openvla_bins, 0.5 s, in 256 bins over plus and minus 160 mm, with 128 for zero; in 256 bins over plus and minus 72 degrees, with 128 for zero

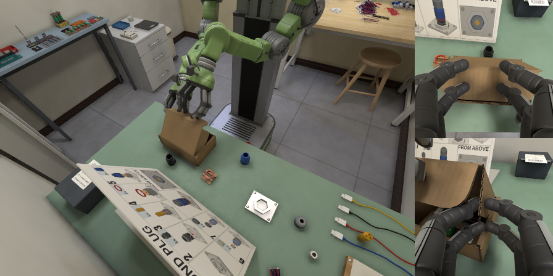R -136 -86 746, -24 93 -28, -96 -18 23, 2, tips 19 -9 147, 18 8 145, -18 9 145, -18 -5 144. L -62 -90 649, -37 91 20, -82 -41 39, 39, tips 18 27 146, 18 -28 147, -18 -29 147, -18 26 147. Base. Camera 626, -8 -60 -80

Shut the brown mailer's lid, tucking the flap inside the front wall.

128 128 128 128 128 128 118 127 100 127 128 148 130 128 149 130 128 106 130 127 128 128 128 128 128 80 128 128 128 128 128 128 128 129 128 128 130 128 128 128 128
